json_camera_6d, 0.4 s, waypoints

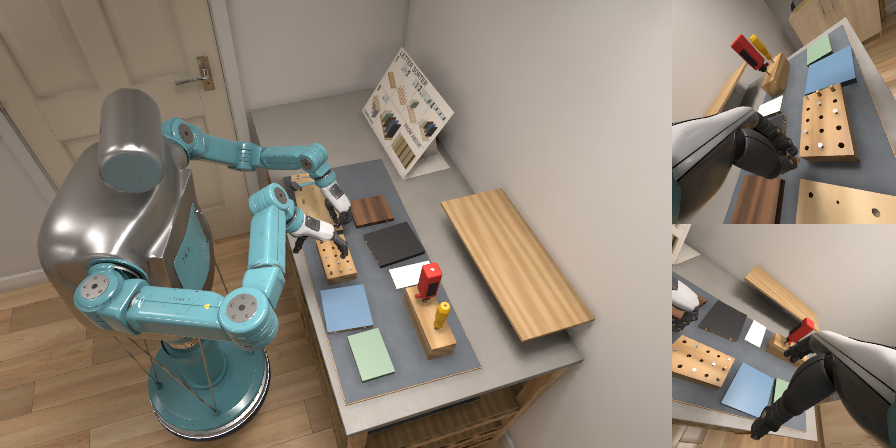R -42 67 1186, 0 63 78, 100 3 -2, 96, tips 15 -12 123, 21 106 124, 4 106 125. L 6 -8 1454, 1 63 78, -77 -49 40, 0, tips 15 -38 124, 24 -53 126, 7 -53 125. Base. Camera 1219, 0 -63 -78
{"right": {"position": [-0.042, 0.067, 1.186], "rotation": [0.037, -0.776, 0.630, 0.999, 0.029, -0.023], "gripper": 0.096, "thumb": [0.015, -0.012, 0.123], "index": [0.021, 0.106, 0.124], "middle": [0.004, 0.106, 0.125]}, "left": {"position": [0.006, -0.008, 1.454], "rotation": [-0.635, 0.606, -0.480, -0.773, -0.491, 0.402], "gripper": 0.000, "thumb": [0.015, -0.038, 0.124], "index": [0.024, -0.053, 0.126], "middle": [0.007, -0.053, 0.125]}, "base": [0.000, 0.000, 0.000]}

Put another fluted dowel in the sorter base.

{"right": {"position": [-0.042, 0.067, 1.186], "rotation": [0.037, -0.775, 0.631, 0.999, 0.030, -0.023], "gripper": 0.096, "thumb": [0.015, -0.012, 0.123], "index": [0.021, 0.106, 0.124], "middle": [0.004, 0.106, 0.125]}, "left": {"position": [-0.014, -0.068, 1.515], "rotation": [-0.635, 0.605, -0.481, -0.773, -0.493, 0.399], "gripper": 0.000, "thumb": [0.015, -0.040, 0.124], "index": [0.024, -0.050, 0.126], "middle": [0.007, -0.052, 0.125]}, "base": [0.000, 0.000, 0.000]}
